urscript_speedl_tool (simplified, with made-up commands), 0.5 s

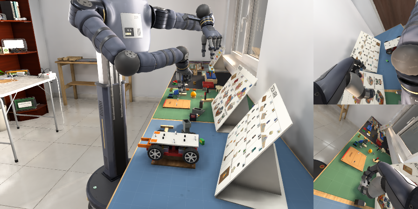R 130 301 1119, 0 100 0, 30 0 95, 17, tips 16 29 124, 24 62 126, 6 61 125, -10 43 55, -22 41 51. L 240 113 1023, 1 100 0, -25 0 97, 46, tips 15 -5 124, 15 -88 125, 6 -44 74, -10 -40 66, -22 -39 60. Base. Camera 1216, 0 33 94, 100 0 0

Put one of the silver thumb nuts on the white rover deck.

right: speedl(in_tool([0.006, -0.178, 0.010, 0.00, 0.00, -0.60]), a=5)
right: rq_move(250)
right: set_thumb([-0.001, 0.006, -0.002])
right: set_index([-0.001, -0.002, 0.000])
right: set_middle([0.001, -0.001, -0.002])
right: set_ring([0.000, 0.000, 0.000])
right: set_little([0.000, 0.000, 0.000])
left: speedl(in_tool([0.000, 0.000, 0.000, 0.00, 0.00, 0.00]), a=5)
left: rq_move(133)
left: set_thumb([0.000, 0.000, 0.000])
left: set_index([0.000, 0.000, 0.000])
left: set_middle([0.000, 0.000, 0.000])
left: set_ring([0.000, 0.000, 0.000])
left: set_little([0.000, 0.000, 0.000])
set_base([0.000, 0.000, 0.000])
